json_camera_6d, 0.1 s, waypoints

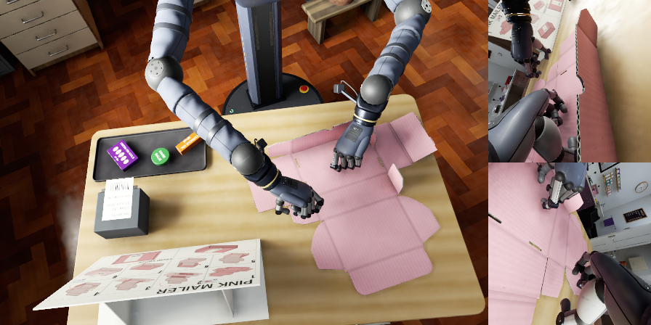R 142 135 942, 16 81 57, 98 -5 -20, 29, tips 16 16 107, 16 77 108, 6 44 74, -10 40 66, -21 39 59. L 293 -1 1025, 28 60 75, 71 -65 26, 28, tips 15 -17 107, 16 -76 107, 6 -43 74, -10 -40 66, -21 -39 59. Camera 943, -10 -44 -89
{"right": {"position": [0.142, 0.135, 0.942], "rotation": [0.137, -0.590, 0.796, 0.978, -0.047, -0.203], "gripper": 0.029, "thumb": [0.016, 0.016, 0.107], "index": [0.016, 0.077, 0.108], "middle": [0.006, 0.044, 0.074], "ring": [-0.010, 0.040, 0.066], "little": [-0.021, 0.039, 0.059]}, "left": {"position": [0.293, -0.001, 1.025], "rotation": [-0.646, -0.465, 0.605, 0.712, -0.653, 0.258], "gripper": 0.028, "thumb": [0.015, -0.017, 0.107], "index": [0.016, -0.076, 0.107], "middle": [0.006, -0.043, 0.074], "ring": [-0.010, -0.040, 0.066], "little": [-0.021, -0.039, 0.059]}}

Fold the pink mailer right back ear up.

{"right": {"position": [0.148, 0.158, 0.972], "rotation": [0.129, -0.589, 0.797, 0.981, -0.044, -0.190], "gripper": 0.030, "thumb": [0.015, 0.017, 0.107], "index": [0.016, 0.078, 0.107], "middle": [0.006, 0.044, 0.074], "ring": [-0.010, 0.040, 0.066], "little": [-0.021, 0.039, 0.059]}, "left": {"position": [0.296, 0.009, 1.048], "rotation": [-0.646, -0.475, 0.597, 0.710, -0.661, 0.243], "gripper": 0.031, "thumb": [0.021, -0.015, 0.108], "index": [0.016, -0.079, 0.110], "middle": [0.006, -0.043, 0.074], "ring": [-0.010, -0.040, 0.066], "little": [-0.022, -0.040, 0.059]}}
